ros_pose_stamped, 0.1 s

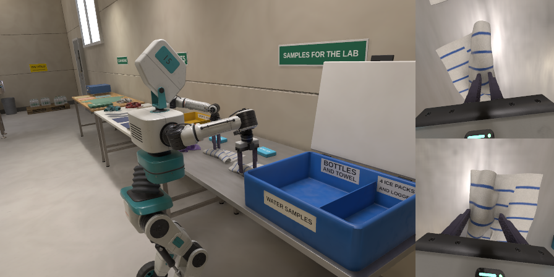R 482 -177 38, 0 0 -100, 100 -3 0, 85. L 511 186 70, 0 0 -100, -100 2 0, 20. Base. Camera -485 -1424 687, 48 83 -28, 85 -52 -7
right_pose: {position: {x: 0.4818, y: -0.1770, z: 0.0381}, orientation: {x: 0.716, y: 0.698, z: -0.001, w: 0.000}}
right_gripper: {position: 0.0847}
left_pose: {position: {x: 0.5109, y: 0.1864, z: 0.0701}, orientation: {x: -0.700, y: 0.715, z: -0.001, w: 0.001}}
left_gripper: {position: 0.0198}
base: {forward: 0.0000, left: 0.0000, turn_left: 0.000}

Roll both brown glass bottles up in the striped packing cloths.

right_pose: {position: {x: 0.4828, y: -0.1771, z: 0.0331}, orientation: {x: 0.716, y: 0.698, z: 0.000, w: 0.000}}
left_pose: {position: {x: 0.5098, y: 0.1866, z: 0.0662}, orientation: {x: -0.699, y: 0.715, z: 0.000, w: -0.001}}
